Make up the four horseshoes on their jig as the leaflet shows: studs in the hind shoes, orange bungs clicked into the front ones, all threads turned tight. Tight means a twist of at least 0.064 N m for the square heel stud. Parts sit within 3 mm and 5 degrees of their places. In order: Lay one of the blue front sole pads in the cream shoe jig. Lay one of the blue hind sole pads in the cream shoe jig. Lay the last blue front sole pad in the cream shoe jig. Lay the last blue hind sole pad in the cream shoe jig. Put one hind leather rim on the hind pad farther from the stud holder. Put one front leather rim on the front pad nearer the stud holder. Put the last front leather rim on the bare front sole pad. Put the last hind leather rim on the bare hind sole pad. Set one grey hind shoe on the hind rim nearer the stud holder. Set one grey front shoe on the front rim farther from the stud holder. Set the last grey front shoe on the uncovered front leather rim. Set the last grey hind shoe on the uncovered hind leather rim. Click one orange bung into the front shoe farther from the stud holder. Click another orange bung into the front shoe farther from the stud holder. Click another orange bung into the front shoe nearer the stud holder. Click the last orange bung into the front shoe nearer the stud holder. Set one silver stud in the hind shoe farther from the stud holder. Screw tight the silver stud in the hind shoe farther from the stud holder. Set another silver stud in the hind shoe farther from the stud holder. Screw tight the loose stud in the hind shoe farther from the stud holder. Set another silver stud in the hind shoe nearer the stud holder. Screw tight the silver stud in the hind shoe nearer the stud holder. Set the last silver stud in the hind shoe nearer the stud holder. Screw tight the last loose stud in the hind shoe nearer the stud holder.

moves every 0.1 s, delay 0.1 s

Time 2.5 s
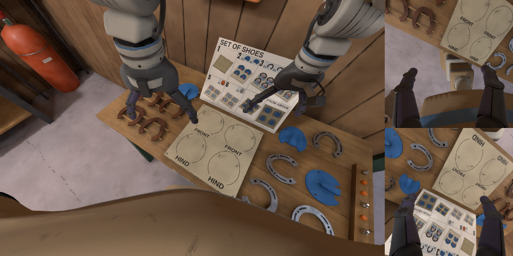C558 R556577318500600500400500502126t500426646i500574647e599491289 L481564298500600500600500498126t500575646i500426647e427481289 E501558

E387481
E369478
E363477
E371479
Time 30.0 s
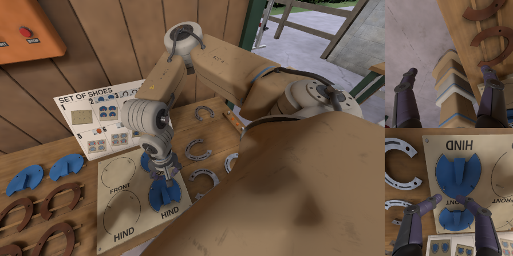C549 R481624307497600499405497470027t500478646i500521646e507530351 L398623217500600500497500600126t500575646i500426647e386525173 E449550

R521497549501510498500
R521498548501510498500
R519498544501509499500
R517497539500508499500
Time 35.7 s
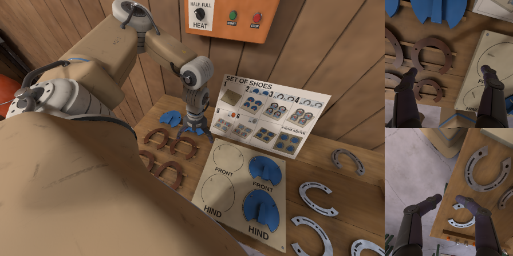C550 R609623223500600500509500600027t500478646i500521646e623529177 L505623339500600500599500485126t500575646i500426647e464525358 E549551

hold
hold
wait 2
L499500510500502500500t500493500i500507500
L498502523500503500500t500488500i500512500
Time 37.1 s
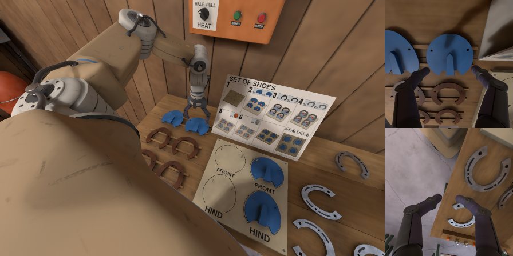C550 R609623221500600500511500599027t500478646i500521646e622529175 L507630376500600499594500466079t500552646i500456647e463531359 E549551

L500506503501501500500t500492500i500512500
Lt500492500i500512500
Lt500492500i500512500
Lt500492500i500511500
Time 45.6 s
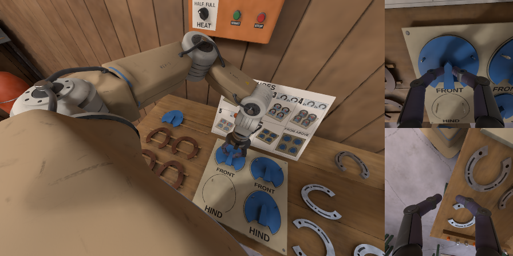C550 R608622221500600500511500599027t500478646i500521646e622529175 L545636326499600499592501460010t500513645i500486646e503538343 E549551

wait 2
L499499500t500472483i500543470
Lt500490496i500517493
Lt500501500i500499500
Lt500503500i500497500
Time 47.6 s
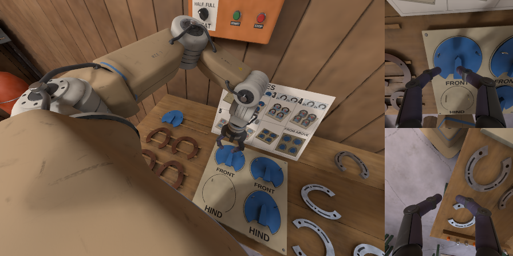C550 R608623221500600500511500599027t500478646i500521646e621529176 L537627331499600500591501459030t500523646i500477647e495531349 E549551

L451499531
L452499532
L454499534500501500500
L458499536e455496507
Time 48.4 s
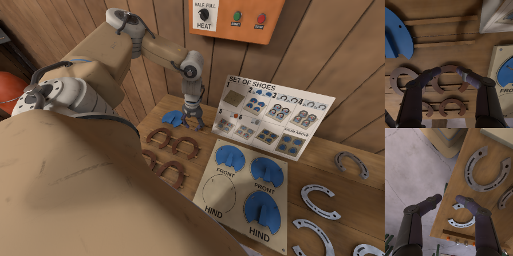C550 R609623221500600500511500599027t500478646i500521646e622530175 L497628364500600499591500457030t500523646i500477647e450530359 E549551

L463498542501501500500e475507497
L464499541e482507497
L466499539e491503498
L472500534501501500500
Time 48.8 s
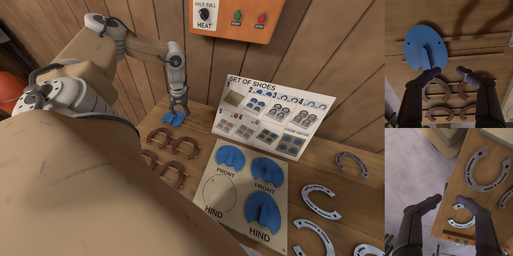C550 R609623221500600500511500599027t500478646i500521646e622529175 L481628382500600499590499457030t500523646i500477647e441532357 E549551

L479503525
L487506514
L493508507
L497505502
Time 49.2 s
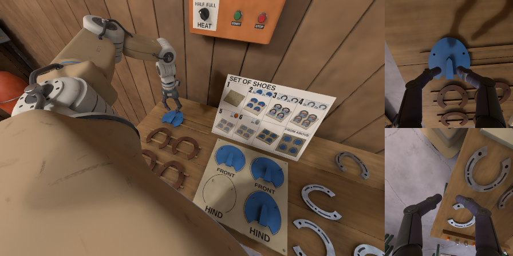C550 R609623221500600500511500599027t500478646i500521646e622529175 L473630392500600499590499456030t500523646i500477647e441533357 E549551

hold
hold
hold
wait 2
L501498498
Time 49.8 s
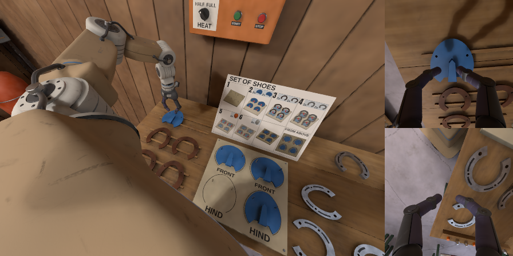C550 R609623221500600500511500599027t500478646i500521646e622529175 L473631393500600500590500456030t500523646i500477647e441534358 E549551

L502498497
hold
hold
L500498498
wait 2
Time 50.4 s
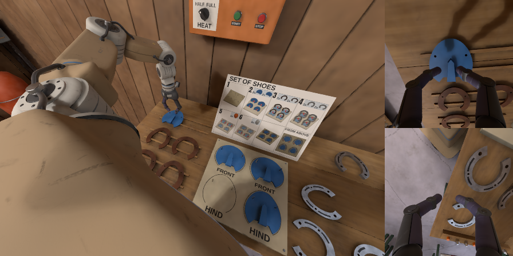C550 R609623221500600500511500599027t500478646i500521646e622529175 L473631392500600500590500456030t500523646i500477647e441534358 E549551

hold
hold
hold
L499498499
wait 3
L500503494
L500508491501501500500
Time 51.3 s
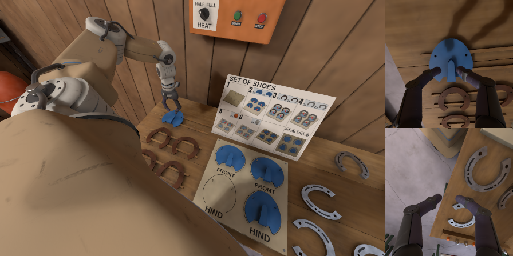C550 R609623221500600500511500599027t500478646i500521646e622529175 L473631392500600500590500456030t500523646i500477647e441534357 E549551

L500513493
L500515496
L500513498
L500509498
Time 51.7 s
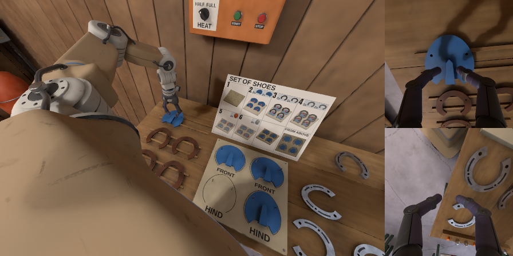C550 R609623221500600500511500599027t500478646i500521646e622529175 L473638390500600500589500455030t500523646i500477647e442537358 E549551

L499504498
L499500499
hold
hold
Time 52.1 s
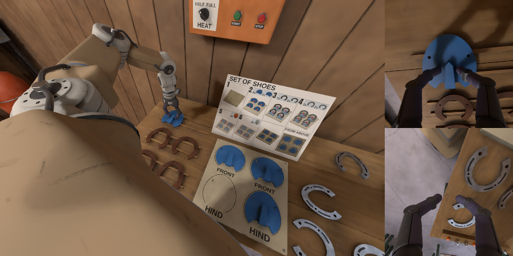C550 R609623221500600500511500599027t500478646i500521646e622529175 L473640390500600500589500455030t500523646i500477647e442537358 E549551

Lt500496500i500505500
hold
L500499499500500500500t500495500i500505500
Lt500496500i500505500
Lt500496500i500505500
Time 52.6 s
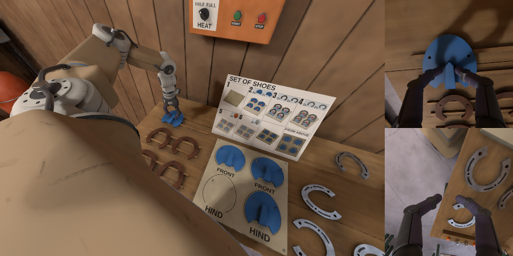C550 R609623221500600500511500599027t500478646i500521646e622529175 L473640390500600500589500455021t500519646i500481646e442537358 E549551

Lt500496500i500505500
Lt500501500i500505500
Lt500493497i500511496
Lt500477489i500532482
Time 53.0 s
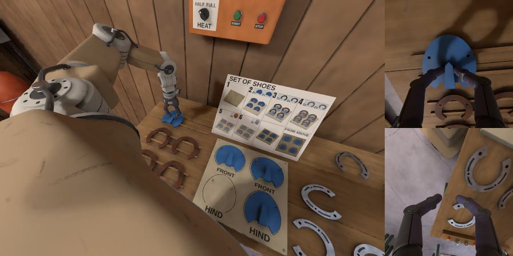C550 R609623221500600500511500599027t500478646i500521646e622529175 L473640390500600500589500455014t500517646i500486647e442537358 E549551

Lt500464477i500546464
Lt500462474i500549458
Lt500462474i500550457
Lt500463475i500550458
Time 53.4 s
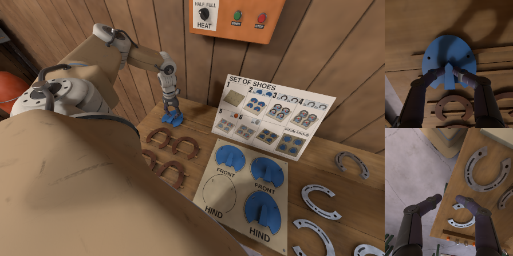C550 R609623221500600500511500599027t500478646i500521646e622529175 L473640390500600500589500455010t500514644i500487645e442537358 E549551

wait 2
L500487498
L500475497
L504469490
L510470480
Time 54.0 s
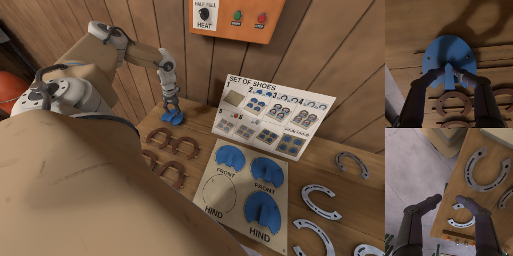C550 R609623221500600500511500599027t500478646i500521646e622529175 L473634389500600501589500455010t500514644i500487646e439534357 E549551

L519480466
L525493453500499501500
L529498446e514497503
L529499445499499500500e519497505
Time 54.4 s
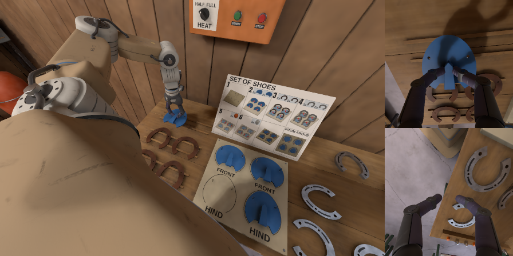C550 R609623221500600500511500599027t500478646i500521646e622530175 L483627373499600501590501456010t500514644i500487646e439532357 E549551

L529499445e525497506
L528499445e534499505
L528499447499499500500e539499505
L528499447e546501502
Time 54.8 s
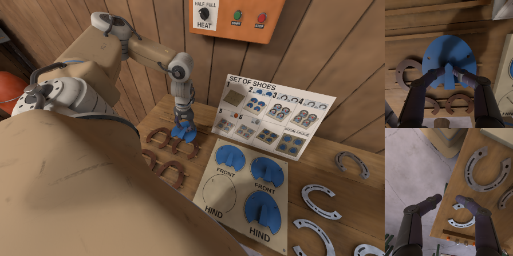C550 R609622221500600500511500599027t500478646i500521646e622529175 L495627350499600501590501456010t500514644i500487646e453531359 E549551

L529499446499499500500e554502498
L528499446e557502493
L528499446499499499500e559502487
L527499447
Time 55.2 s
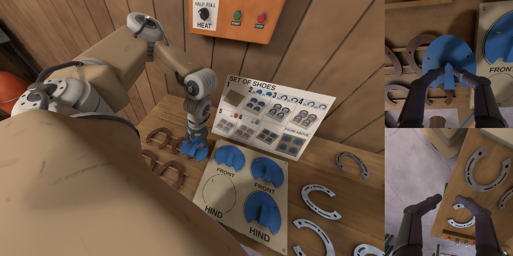C550 R609622221500600500511500599027t500478646i500521646e622529176 L508627327499600501590501457010t500514644i500487646e478532357 E549551

L528498446500499500500
L527499448500499500500
L524499454
L519499461499499500500e537498470
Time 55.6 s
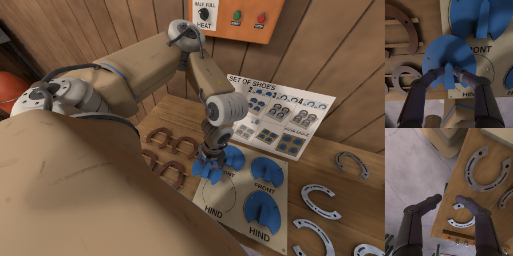C550 R609623221500600500511500599027t500478646i500521646e622529176 L519628307499600501591501458010t500514644i500487646e498533347 E549551

L516499468e530492473
L512501476e522495479
L508503482
L506504488
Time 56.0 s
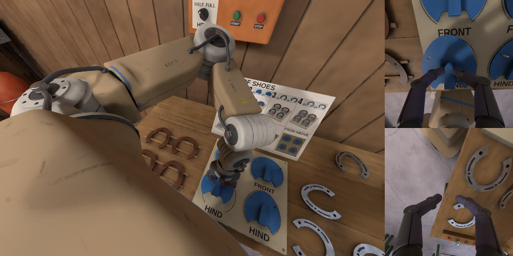C550 R608623221500600500511500599027t500478646i500521646e622529176 L527628292499600501591501459010t500514644i500487646e513532334 E549551

L503502494500499499500
L499500498
hold
hold
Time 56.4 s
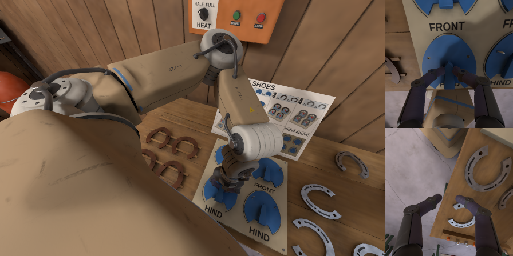C550 R608623221500600500511500599027t500478646i500521646e622529176 L529630289500600501592501460010t500514644i500487646e515533332 E549551

hold
hold
L498499501
L498499502
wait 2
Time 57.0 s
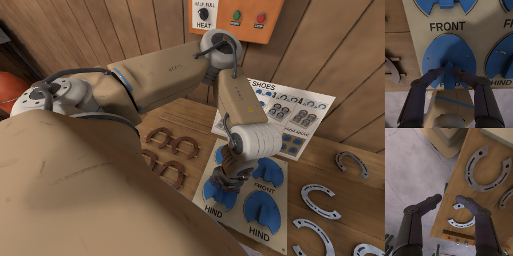C550 R608623221500600500511500599027t500478646i500521646e622529176 L529630290500600501592501460010t500514644i500487646e514534333 E549551

hold
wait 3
L499501500499500501500
L499504500
L499506501
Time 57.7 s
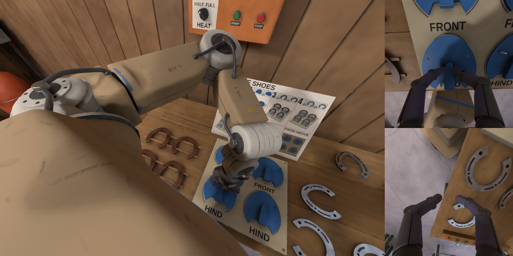C550 R608623221500600500511500599027t500478646i500521646e622529176 L529631290498600500592501460010t500514644i500487646e514534333 E549551

L499507500
L499510500
L498512500
L498509500
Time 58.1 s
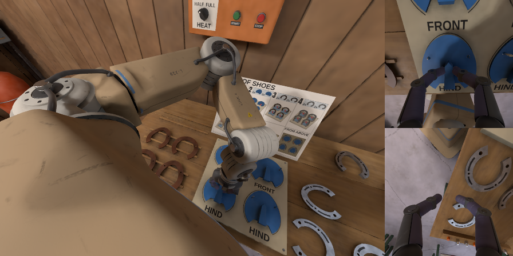C550 R608623221500600500511500599027t500478646i500521646e622529176 L529636290498600500592501460010t500514644i500487646e514538332 E549551

L499506500
hold
hold
hold
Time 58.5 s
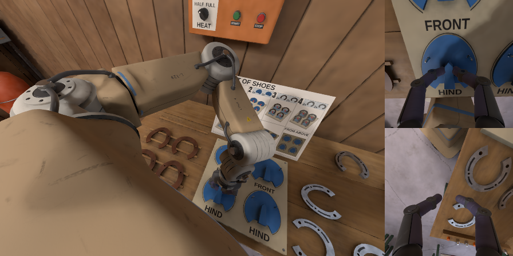C550 R608623221500600500511500599027t500478646i500521646e622529176 L529637290499600500592501460011t500514645i500487646e514540332 E549551

L498499500t500471484i500542471
Lt500490496i500517493
Lt500501500i500499500
Lt500503500i500497500
Lt500504500i500496500
Li500497500
hold
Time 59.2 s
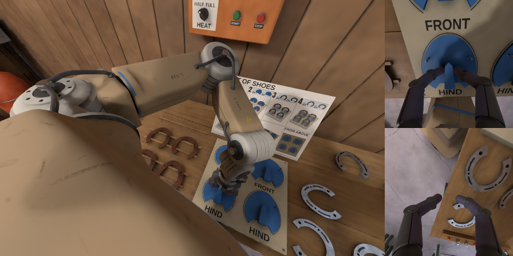C550 R608623221500600500511500599027t500478646i500521646e622529176 L529637290499600500592501460019t500518645i500483646e514540332 E549551

Lt500502500i500498500
Li500498500
hold
Lt500501500
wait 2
L499492500
L499484500
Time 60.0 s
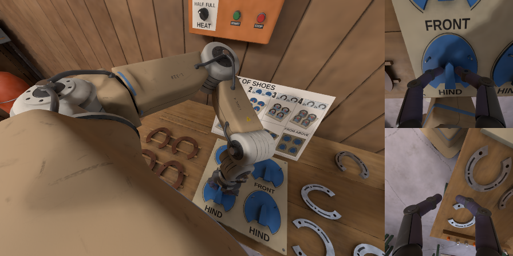C550 R608623221500600500511500599027t500478646i500521646e622529176 L528637290499600500592501460022t500520645i500481646e514540332 E549551

L499476500i500498501
L498472500t500501501
L499476500
L499485500t500501501i500499500
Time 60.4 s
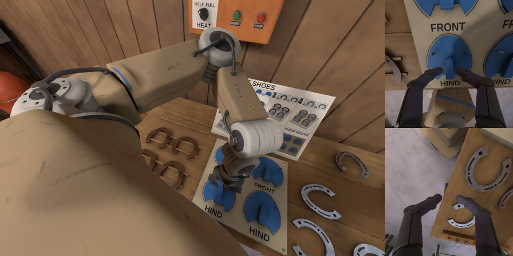C550 R608623221500600500511500599027t500478646i500521646e622529176 L529626290499600500592501460025t500521645i500480647e513531333 E549551

L498493500i500499500
hold
Lt500501500
hold
Li500499500
Lt500512503i500487503
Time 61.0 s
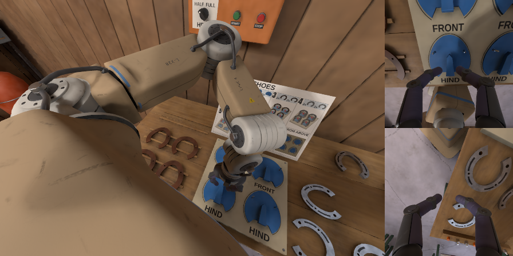C550 R608623221500600500511500599027t500478646i500521646e622529176 L529625290499600500592501460027t500522646i500479647e513530333 E549551

L499499500t500539502i500460502
Lt500564490i500435491
Lt500563479i500434479
Lt500541480i500454479
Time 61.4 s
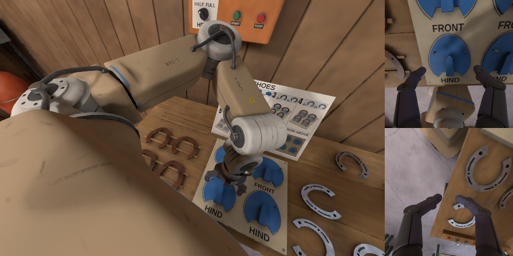C550 R608623221500600500511500599027t500478646i500521646e622529176 L529625290499600500592501460126t500583640i500420643e513530333 E549551

Lt500519487
Lt500507494
Lt500505495
Lt500501498
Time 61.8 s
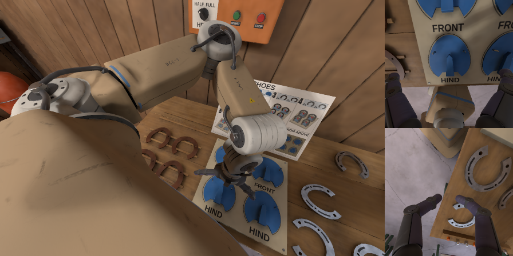C550 R608623221500600500511500599027t500478646i500521646e622529176 L529625290499600500592501460126t500601628i500398629e513530333 E549551

L498499501500499500500t500495504i500507504
L493499508500491500500t500488510i500513508
L486500518500481500500
L479500529500469500500t500486510i500511507
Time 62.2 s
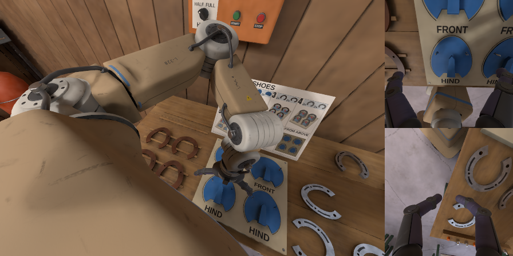C550 R608623222500600500511500599027t500478646i500521646e621529176 L526625294499600499596501474126t500592635i500408636e510530338 E549551

L473500537500460500500t500486509i500510507e463500532
L470501541500456500500t500487508i500514509e456498533
L471501540500456500500t500490505i500513507e452500530
L470500540501456500500t500498501i500509504
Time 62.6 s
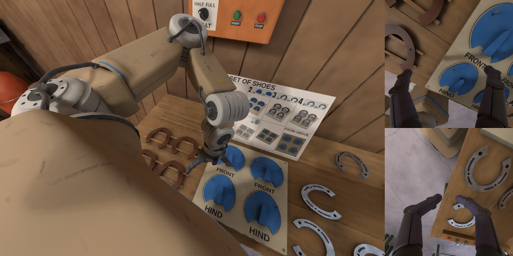C550 R609623221500600500511500599027t500478646i500521646e622529175 L514625310499600498593501537126t500576645i500422644e491530351 E549551

L470500540501456500500t500483505i500530507
L469501539501456500500t500501500i500503501
L467501538501455501500t500501500
L465500535500456501500t500506498
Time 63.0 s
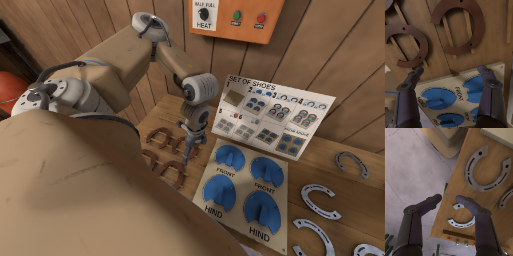C550 R609623221500600500511500599027t500478646i500521646e622529175 L503626326500600499556501583118t500570647i500436649e472531358 E549551

L462500533500454500500
Re500499502 L460500530501455500500e442501496
L459500527501456501500i500499500
L459500526501456501500
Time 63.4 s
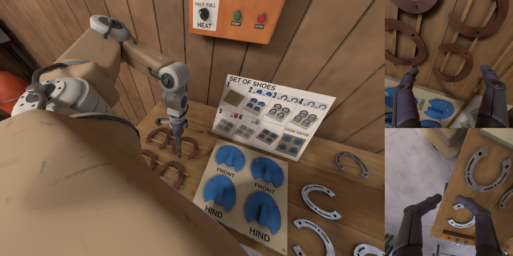C550 R609623221500600500511500599027t500478646i500521646e622529175 L486627340501600499490501600126t500574646i500428647e445533358 E549551

L457501525501456501500
L457500524501456500500
L459500523500458500500
L467504518500466501500
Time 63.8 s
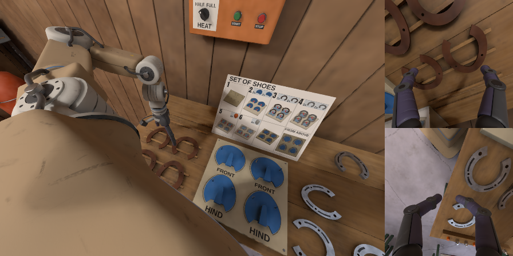C550 R609623221500600500511500599027t500478646i500521646e622529176 L468628351501600500430501571126t500574646i500427647e422536350 E549551

L476508513501476501500
L487511507501487501500
L494512502500494501500
hold
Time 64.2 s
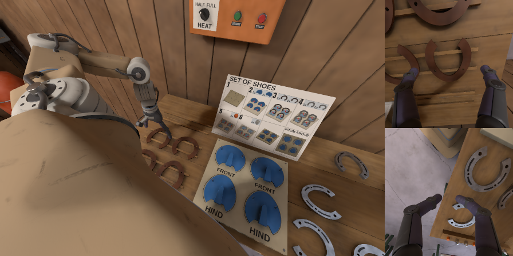C550 R609623221500600500511500599027t500478646i500521646e622529176 L458633356500600499411500545126t500574646i500427647e414538345 E549551

L500501499501500500500
L500499498
hold
hold
